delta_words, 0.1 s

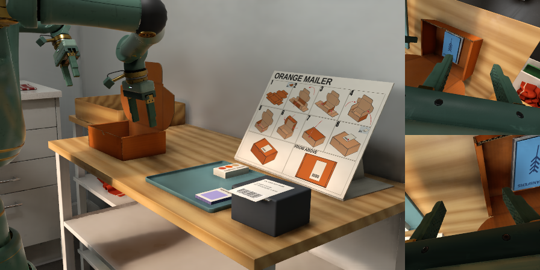R -175 252 1335, 13 99 10, -62 0 79, 89. L -446 149 1560, 32 86 -40, -55 51 66, 60. Base. Camera 375, 0 22 98, 100 0 0

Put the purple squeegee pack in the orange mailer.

R right 36 near 59 tipnear 2 tipleft 2 L right 0 tipaway 0 B500500500
